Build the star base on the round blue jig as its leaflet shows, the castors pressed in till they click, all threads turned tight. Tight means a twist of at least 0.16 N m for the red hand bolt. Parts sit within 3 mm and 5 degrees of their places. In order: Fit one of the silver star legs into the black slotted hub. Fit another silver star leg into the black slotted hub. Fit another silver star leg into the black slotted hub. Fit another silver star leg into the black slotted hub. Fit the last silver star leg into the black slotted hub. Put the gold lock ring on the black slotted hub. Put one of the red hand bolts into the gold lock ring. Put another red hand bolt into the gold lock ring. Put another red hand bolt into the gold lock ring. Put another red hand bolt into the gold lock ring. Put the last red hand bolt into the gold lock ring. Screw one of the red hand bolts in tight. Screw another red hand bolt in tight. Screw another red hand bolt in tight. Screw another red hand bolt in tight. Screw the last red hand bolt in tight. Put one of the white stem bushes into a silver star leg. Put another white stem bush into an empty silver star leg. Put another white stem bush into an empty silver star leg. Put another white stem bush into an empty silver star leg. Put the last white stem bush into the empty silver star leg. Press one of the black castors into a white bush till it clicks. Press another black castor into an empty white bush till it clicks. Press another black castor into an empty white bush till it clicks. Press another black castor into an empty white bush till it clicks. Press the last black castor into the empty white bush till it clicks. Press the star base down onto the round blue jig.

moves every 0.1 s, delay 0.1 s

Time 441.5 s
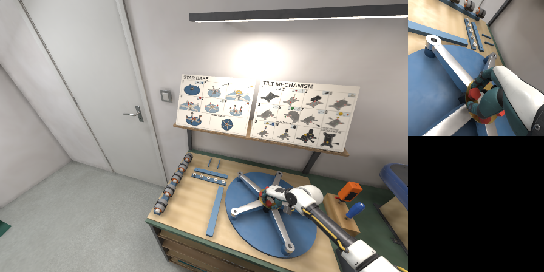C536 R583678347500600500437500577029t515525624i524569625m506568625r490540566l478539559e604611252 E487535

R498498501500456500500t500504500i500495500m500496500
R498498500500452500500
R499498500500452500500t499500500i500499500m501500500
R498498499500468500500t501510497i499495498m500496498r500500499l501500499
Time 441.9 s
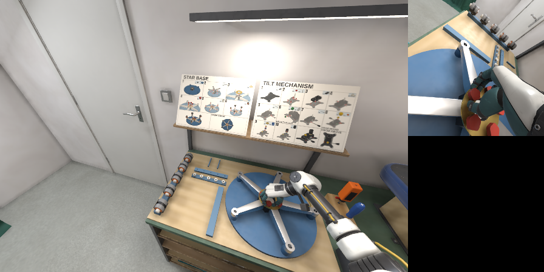C536 R583678347500600501404500527024t515528624i524567626m506566625r490540566l478539559e597613266 E487535

R498498499499490500500t502523492i498489496m499490496r500500497l501500497
R499499498499519499500t504535485i497482494m499484493
R499498498500541499500t505538482i497481493m499483493r500500497l501500497
R499498498500548500500r500500497
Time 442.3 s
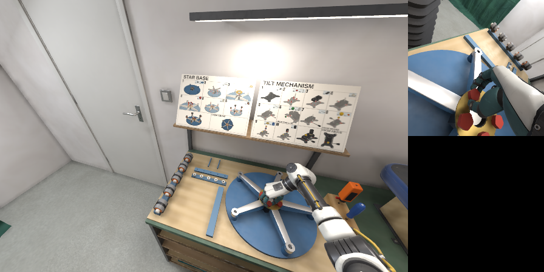C536 R583678346500600500400500509019t515530623i524564625m506563624r490540563l479539557e594614271 E487535

R499498499500547500500t504534485i497482494m500486494l500501498
R499499499500544500500t504529488i498485495m500488495r500500497l500500498
R498499499501541500500t503523491i498488496m500490496l500500498
R498499500501538500500t502517495i499491498m500493498r500501497l500501498
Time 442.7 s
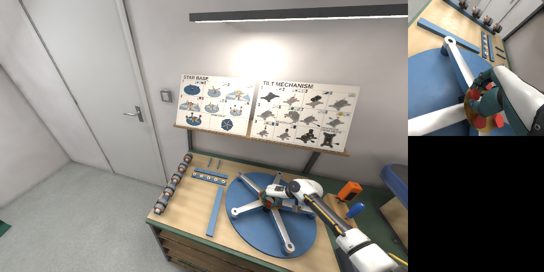C536 R583678347500600499426501567018t515531623i524564625m506564624r490540560l479540554e603611255 E487535

R498498500501538500500t502512496i499493498m501496498l500501498
R499498500500539500500t502510498i499495499m501497499r500501498
R498499500500540500500t501507498i499496499m501498499r499501498l500501499
R498499500500544500500t501510497i499494498m500496499
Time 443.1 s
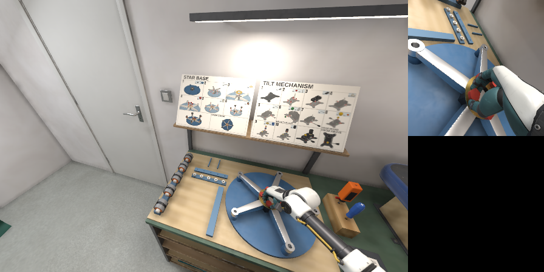C536 R583678347499600500470500596020t515530624i524565625m506565624r490541557l479541552e601615246 E487535

R499499500500548499500t502512497i498493498m500495499r499501499
R499499500500552499500t503515496i498492498m500494498r500501499
R499499500500554499500t503519494i498490497m500492497
R499499501500555499500t502518494m500493497
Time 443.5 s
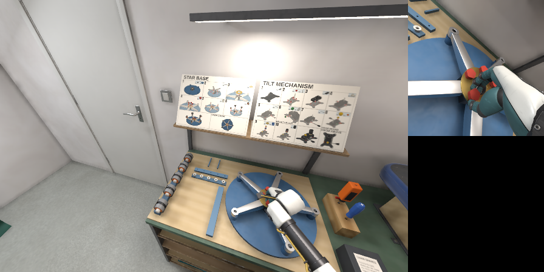C536 R583678347499600500535500594020t515530624i524565625m506564625r490542556l478541551e585628244 E487535

R500499501500554500500t502516495r500501500
R500499501500555500500i498491498m500494498
R500499500499554499500
R500499500499554499500i498492498
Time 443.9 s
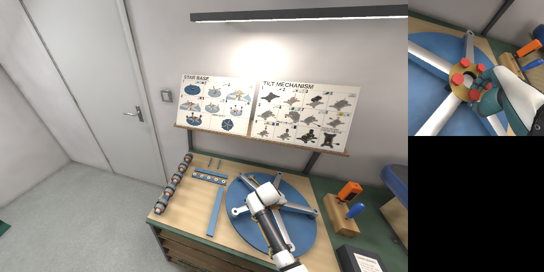C536 R584678347499600501591501542019t515529624i524564625m506564624r490543556l478541551e565636255 E487535

R500499500499553500500t502514496i499493498m500495499
R500499500499539500500t501507498i499497499m500498499
Rt500499500i500501500m500501500
R500499499500489500500t501497500i500503500m500502500
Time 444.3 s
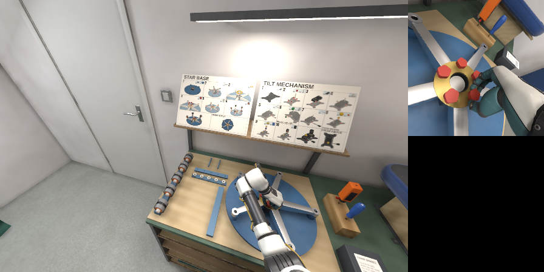C536 R584678347500600500597500475020t514529624i524564625m507564625r490543556l478541551e555633272 E487535

R500499499500464500500t501497500i500503500m500503500
R500498498500450500500
R500498498501446500500
R500498499501445500500
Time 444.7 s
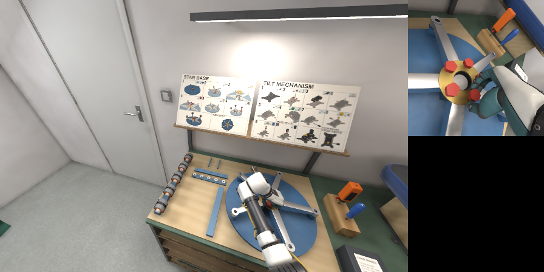C536 R584678347500600499599500512025t515526624i524567625m506565624r490543556l478541551e558636263 E487535

R500499500501444500500
R500499501501444500500m501503501
R499499500501445500500i500501500m500501500r500498503l500499501
R498498500500446501500m500501500r500499503l501498505
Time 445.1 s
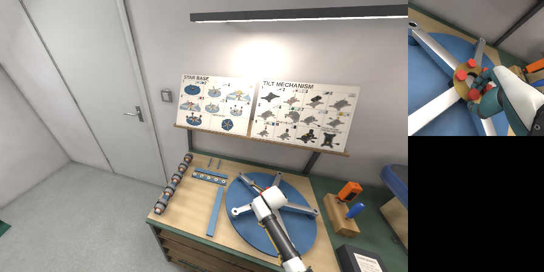C536 R584678347500600500563500578027t515526624i524568625m507568624r490543556l478541551e575633247 E487535

R498497500500448501500r500498507l500499504
R499497500501451501500m500501501r500500504l500499503
R499498500501456501500r500500502l500500502
R499498501500460501500r500500502
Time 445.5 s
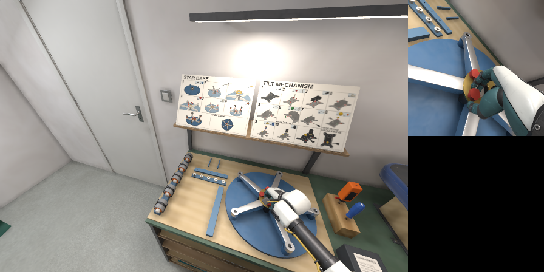C536 R583678347500600500495500600028t515525624i524569625m507569625r490541562l478540555e596621243 E487535

R500498501500461500500l501500502
R500498501500462500500r500500502
R499498501500462501500r500500502l500500502
R498498501500460501500
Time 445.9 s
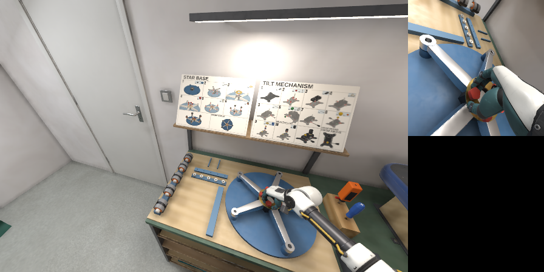C536 R584678347501600500443500582028t515525624i524569625m506567625r490541564l479539558e604611250 E487535

R498498501500458500500r500499501l500500501
R498498500500455500500t500504501i500495500
R498498500500450500500
R498498500500456500500t501503499i499498499m500498499
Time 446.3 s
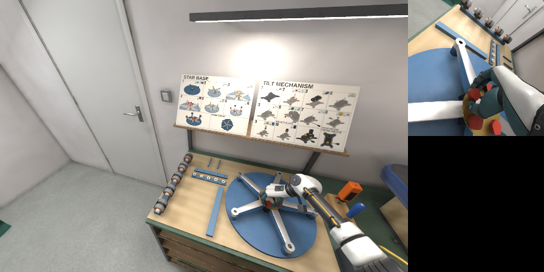C536 R584678347500600500407500537027t515526624i524568625m507569625r490540566l478539559e599613263 E487535

R498498500500476500500t502516495i498493498m499491497r500500498l501500499
R499498499500502500500t502525490i498489496m499487495r500500497l501500497
R500498498500529499500t502533486i498485495m499485494r500500497
R499498498500545499500t503535483i498483494m500485493r500500497l501500497
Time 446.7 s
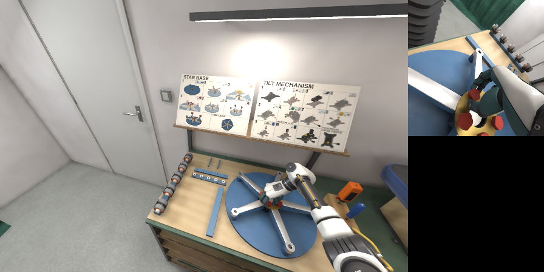C536 R583678346499600500400499502020t516529624i523565625m506564624r490540564l479539558e592614273 E487535

R499498499500549500500t503530488i498484495m500487495r500500497
R499498500500546500500t503525490i498487496m500488496r500500497l500500498
R499498500500543500500r500500497l500500498
R499499500500540500500t503519494i498491498m500491497l500500498
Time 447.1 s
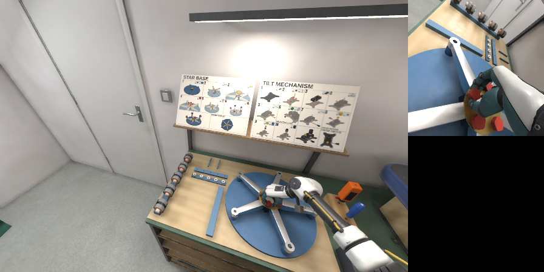C536 R583678347500600500421500561019t514531624i524564625m506564624r490540560l479540555e603611257 E487535

R499498500500539500500t503512497i499495499m500494499r500501497l500501498
R499498500500539500500t502509498i499496499m500496499l500501498
R499499500500539500500
R499499500500541500500t502506498i499497499m500497499r499501499l500501499
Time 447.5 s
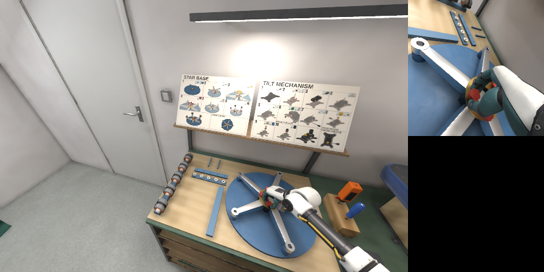C536 R583678347499600500464500593020t514529624i524565625m506565625r491541557l479540552e602614247 E487535

R499499500500546499500
R499499500500551499500t502508498i499496499r499502499
R499499500500553499500t502514496i499493498m500494497
R500499501499555500500t503522493i498490497m500490496r500501500
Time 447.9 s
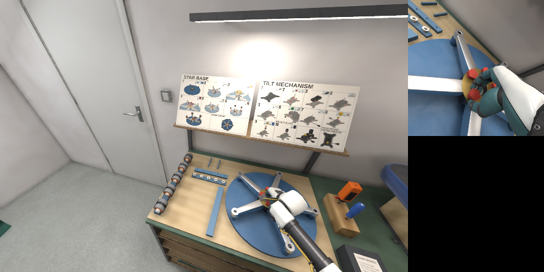C536 R583678347499600500526500597021t515529624i524565625m506565625r490542556l478541551e588627243 E487535

R500499501499555500500i498489497
R500499500499555499500t503523492m500490496
R500499500499554499500t503522493
R500499500499555500500t502520494i499491497m499492497
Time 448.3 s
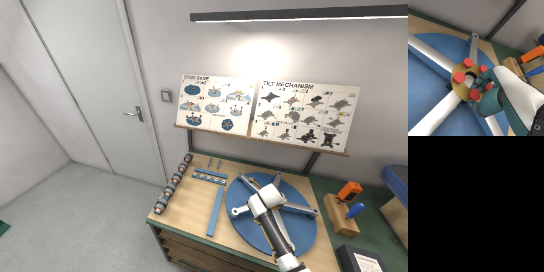C536 R584678347499600501586500551019t515529624i524564625m506563624r490543556l478541551e567636253 E487535

R500499500499555500500t502516496i499493498m499494498r500501499
R500499500498548500500t502511498i499496499m500496499
R499498500498528500500t501503500i499499500m501499500r500499500
R499499499499510500500t501499500i500502500m501501500r500499500
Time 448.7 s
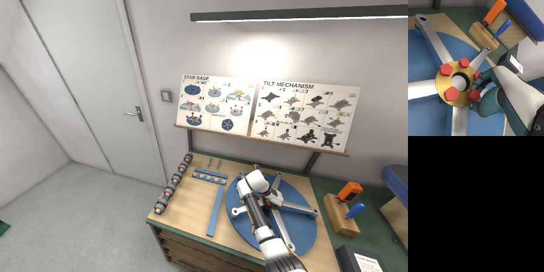C536 R584678347500600501598500480020t514529624i524563625m506564624r490543556l478541551e555634271 E487535

Rt501497500i500504500m500503500
hold
hold
Rt501499500r500499502l500499501
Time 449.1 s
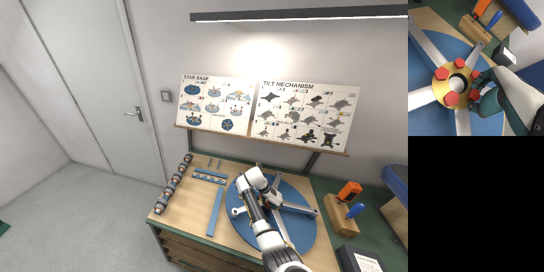C536 R583678347500600500596500471026t514526625i524567625m506567625r490542556l478541551e554633273 E487535

R500498500500499500500i500501500m500501500r500499504l501497503
R500498500500485500500l501498505
R500498499500465500500r500499506
R499499497500451500500m500501500l500500502
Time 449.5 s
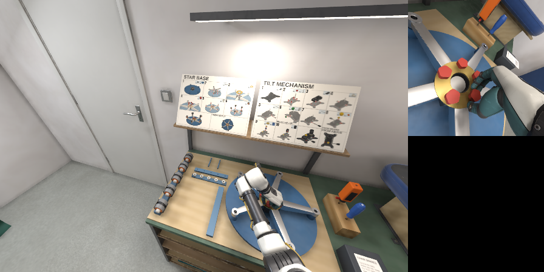C536 R583678347499600500599501485028t515525624i524568625m506568625r490541560l479539555e555633272 E487535

R500498498501448500500r500499504l500500502
R500498499501447500500m501504501r500500502
R501499501501447500500m501505502r500500502l500500502
R500499501501446500500m501505502
